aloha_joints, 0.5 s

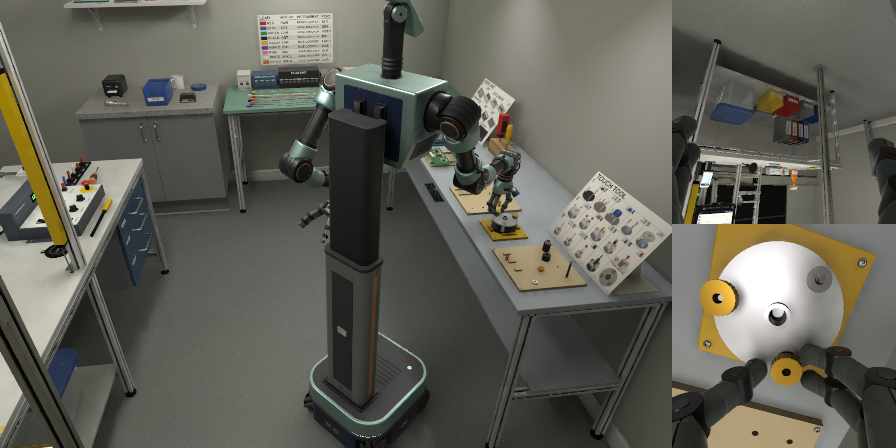R joints 28 -4 60 -4 -88 -160, 564 -203 927, 1 0 -100, -95 32 -1, 25, tips 0 -22 146, 12 20 146, -12 20 147. L joints -41 7 102 1 -111 84, -27 299 882, -76 10 -65, -14 -99 0, 126, tips 0 75 145, 12 -74 147, -12 -74 147. Torso joints 920. Base. Camera -1138 -912 1964, 60 59 -54, 69 -72 -1
[-0.712, 0.130, 1.788, 0.026, -1.939, 1.468, 1.00, 0.000, 0.075, 0.145, 0.012, -0.074, 0.147, -0.012, -0.074, 0.147, 0.491, -0.069, 1.046, -0.062, -1.533, -2.786, 0.20, 0.000, -0.022, 0.146, 0.012, 0.020, 0.146, -0.012, 0.020, 0.147, 0.920, 0.000, 0.000, 0.000]

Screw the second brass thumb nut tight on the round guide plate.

[-0.711, 0.129, 1.788, 0.025, -1.940, 1.468, 1.00, 0.000, 0.075, 0.145, 0.012, -0.074, 0.147, -0.012, -0.074, 0.147, 0.495, -0.070, 1.040, -0.066, -1.533, -2.946, 0.00, 0.000, -0.008, 0.142, 0.012, 0.010, 0.145, -0.012, 0.010, 0.145, 0.920, 0.000, 0.000, 0.000]
